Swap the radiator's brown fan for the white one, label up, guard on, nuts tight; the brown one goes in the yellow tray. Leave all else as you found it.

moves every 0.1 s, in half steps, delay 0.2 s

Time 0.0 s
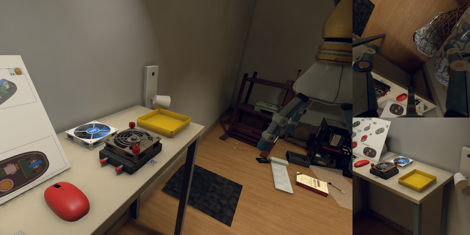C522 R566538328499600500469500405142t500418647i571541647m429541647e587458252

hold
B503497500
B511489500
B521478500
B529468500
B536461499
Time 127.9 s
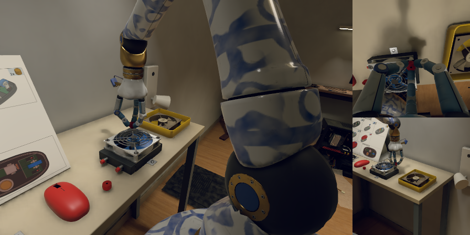C522 R472566392500600500598500520014t500485646i514507646m488507646e507463331

R502498501500616500500t500508496i488496494m510493494
R502498501500584500500t500504499i495498498m505497498
R502496501500536500500t500499500i501500500m501500500
Rm500501500
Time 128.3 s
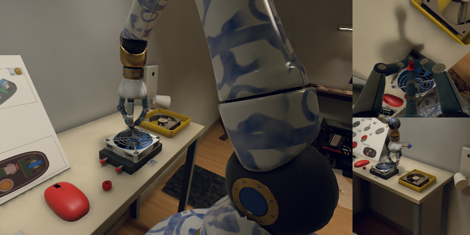C522 R472566392500600500579500439015t500484646i513508646m487507646e504463329

R500498500t500499500i502501500m499501500
R500500500501500498500t500498500i502501500m499501499
Rt500497500i503502500m499501499
Ri502501500m499501499
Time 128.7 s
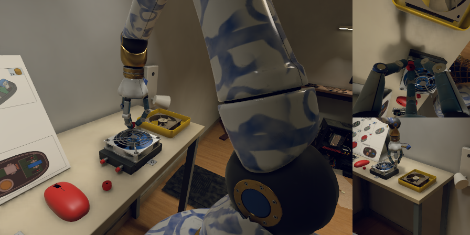C522 R472566392500600500574500433019t500482646i515508646m485508647e504463329

R500498500500498500500t500500499
R500498500500464500500t500501500i501501500m498501500
R500498500500416500500t500499500i501501500
R500500500500388500500m498501501
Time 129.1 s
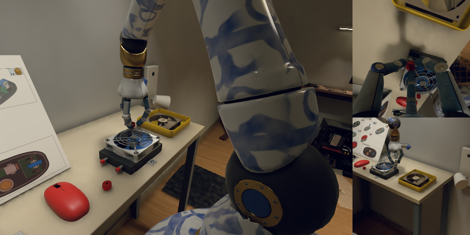C522 R472566392500600500577500436022t500480646i517509646m484509646e504463329

R500500500497384501500t500498501
R500500500498382499500i501501501
R500500500500382500500i501501500e524500514
R499498497499380502500
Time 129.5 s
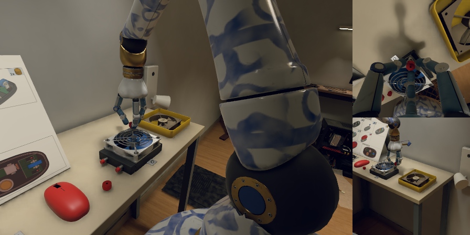C522 R472566392500600500599500512026t500479646i518510646m482510647e508463331

R500498500498380499500
R500500500498382499500
R500500500498382499500
R500500500500382500500
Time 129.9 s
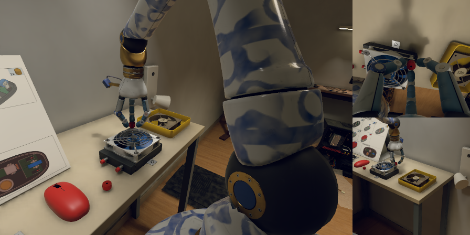C522 R472566392500600500552500585027t500478647i518511646m482510647e512463334

R500500500500380500500
R500500500498382499500e525504518
R500500500498382499500
R500500500497382501500
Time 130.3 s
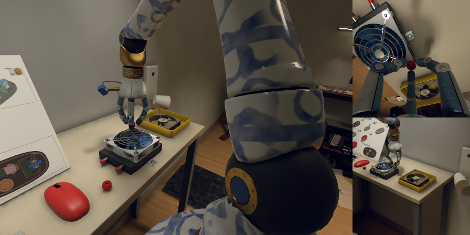C522 R472566392500600501466499594027t500478647i519511646m482510647e517464336

R498500499498382499500
R498500499500380500500
R500500500500380500500
R500500500500382500500e527510522
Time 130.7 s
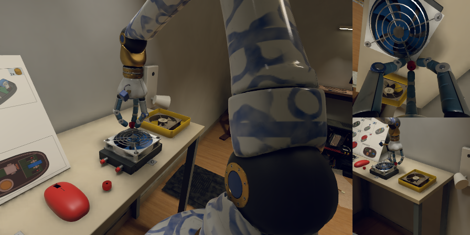C522 R472566392500600500405500533027t500478647i519511646m482510647e521465340

R500500500500382500500
R500500500500380500500
R498498499500382500500
R498500499498382499500
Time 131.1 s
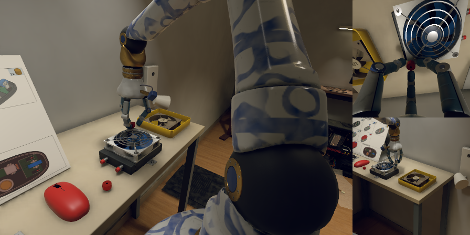C522 R472566392500600500415500447027t500478647i519511646m482510647e527467344

R500504500500382500500t500502500m501500500
R500504500500382500500t500505500i496498500m505498500e529520527
R500500500500384500500t500506500
R499500502500416500500t500506500i496498500m505497500
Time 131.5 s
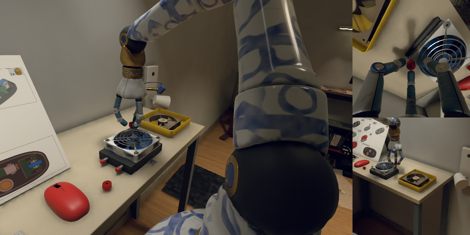C522 R472566392500600500489500401026t500480647i518511646m482510647e532470349

R500500500500466500500t500505500i496497500m504497500
Rt500501499i500499500m501499499
Rt500505497i495496497m506497496
Rt500509495i490494494m511494493
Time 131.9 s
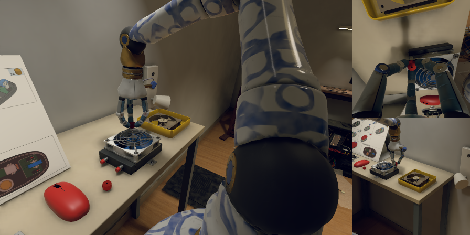C522 R472566392500600500537500407016t500485648i515509647m487508647e535472351

R500500500500536500500t500512494i487492492m514493492
R500500500500584500500m513493493
R501498498500612500500i488493493
R501498498500618500500
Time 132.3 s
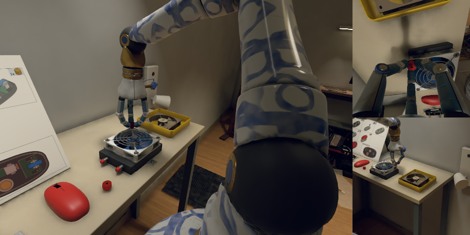C522 R472566392500600500518500402014t500486646i514508646m488507646e532471350

R501498498500620500500m512494494e477486478
R501498498500618500500
R501498498500618500500
R501498498500620500500
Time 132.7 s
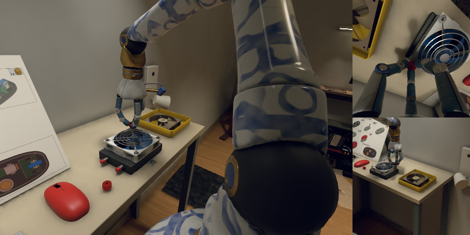C522 R472566392499600500435500424014t500485646i514508646m488507646e527467345

R501498498500620500500
R499498497500618500500
R499498497500618500500e482494487
R499498497500618500500
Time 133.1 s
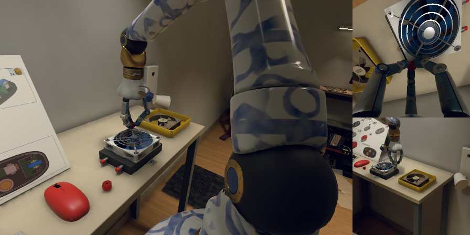C522 R472566392500600500400500504014t500486646i514508645m488507646e521465340

R499500497500618500500
R499498497500620500500
R498498499502618501500
R498498499502618501500
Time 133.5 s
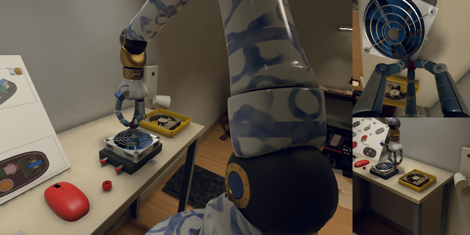C522 R472566392500600500440500580014t500486646i514508645m488507646e517464337

R498498499502618501500
R500500500500618500500e486498491
R499498502500620500500
R499498502502620501500
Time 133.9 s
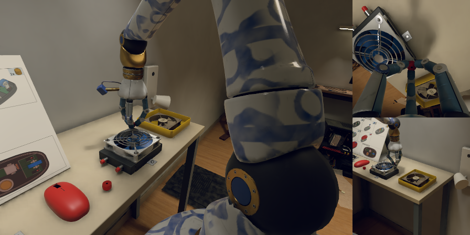C522 R472566392500600500524500597014t500486646i514508646m488507646e513463334

R499498502502620501500
R501498503502618501500
R501498503502618501500
R502498501503620499500m513495493
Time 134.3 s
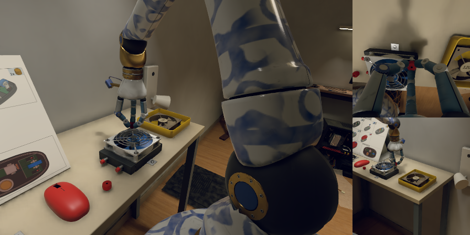C522 R472566392500600500591500541014t500486646i514508645m488507646e508463331

R504500502501620498500e485502491
R504498502500616500500t500510496i489493495m512495494
R504498502500584500500t500504498i495497498m505498498
R504498502501536498500t500500499i500501500m499500500
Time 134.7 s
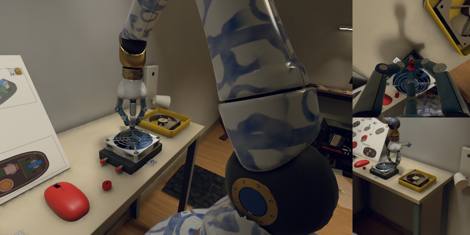C522 R472567392500600500589500455014t500485646i514508645m488507646e505464329

Rt500499500i501501500
R504498502t500499500i502501500m499501500
R504498500500498500500t500499500i502501500m499501500
Rt500497499i503502499m498502499
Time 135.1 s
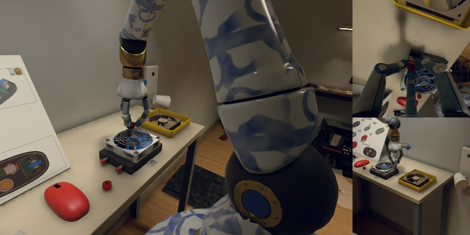C522 R472566392500600500574500432018t500483647i515509646m485507647e504464328

Rt500497499i501501500
R500500500
R498500499500482500500m498501500
R498498499500436500500i501500500
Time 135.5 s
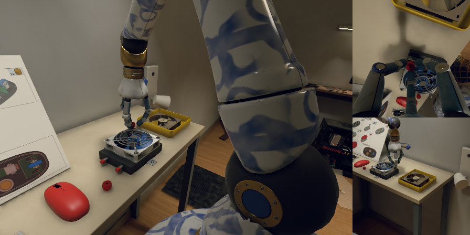C522 R472566392500600500574500433023t500480646i517510646m483509646e504463328

R500498500500398500500m499501500
R500500500500384500500t500499501i501500501
R500500500498380499500
R500498500498380499500
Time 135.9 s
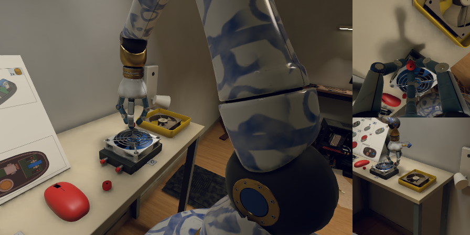C522 R472566392500600500598500480025t500479646i518510646m482510646e507463330

R500500500500380500500e524500516
R500500500500382500500m499500501
R500500500498382499500
R498500499498382499500
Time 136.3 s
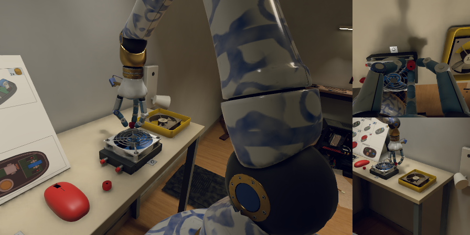C522 R472566392500600500576500565026t500478647i518510647m482510646e511463333

R500500500498380499500
R500500500497382501500
R500500500497380501500
R500500500500380500500e525504516
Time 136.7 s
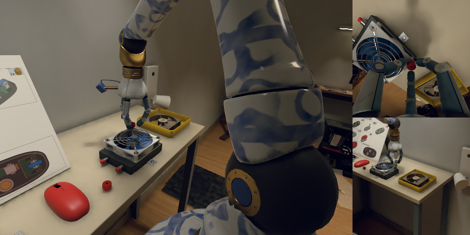C522 R472566392500600500497500600027t500479647i518510647m481510647e515463335

R498498499500382500500
R500498500500382500500
R500500500500382500500i501500500
R500500500498380499500
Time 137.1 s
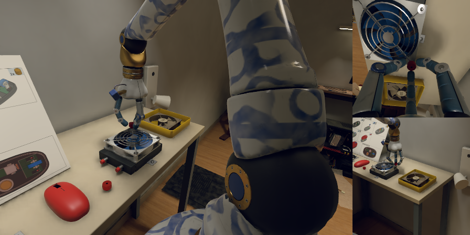C522 R472566392500600500421500561027t500479647i518510647m481510647e519464338

R498500499498380499500
R500500500500382500500e526510521
R500500500500382500500
R500500500500380500500
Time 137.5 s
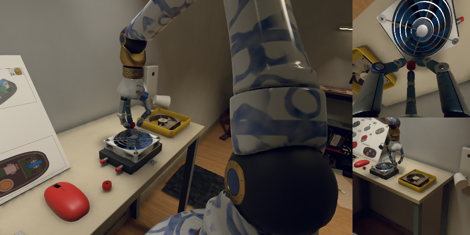C522 R472566392500600500403500476027t500479647i519510647m481510647e524466342

R498500499500380500500
R498502499500382500500
R500504500500382500500t500505500i495498500m505498500e529520527
R500502500500382500500t500506500
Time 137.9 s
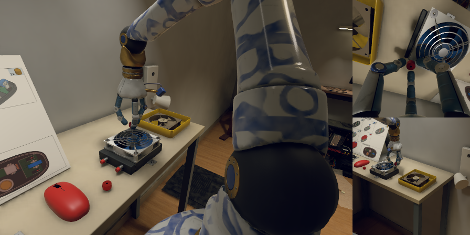C522 R472566392500600500459500409027t500479647i519510647m481510647e529469346

R500500500500400500500t500506500i495497500m506497500
R498500499500446500500i497498499m503498499
Rt500504498i494496497m506497497
R500500500t500508496i489493494m509495495
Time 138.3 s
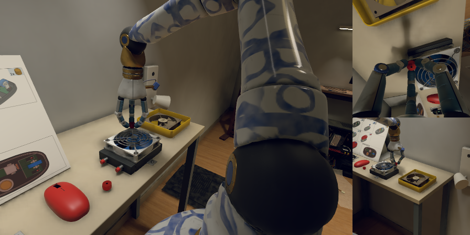C522 R472566392500600500535500406017t500484647i515509647m486508647e534472351

Ri489493494m509495495
R500500500500520500500t500509495i487492493m511494494
R500498500500564500500t500510495i487491493m511493494
R500498500500602500500i487491492
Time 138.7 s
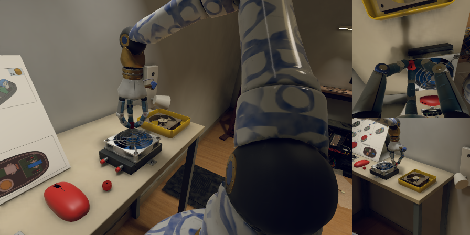C522 R472567392500600500535500406015t500485647i514509647m488507646e534472351

R500498500500618500500t500511494i486491491m512492492
R500498500500618500500t500513493i484490490m514491491e476486480
R500498500500620500500t500515492i482489489m516490490
R503498499500618500500m515490490
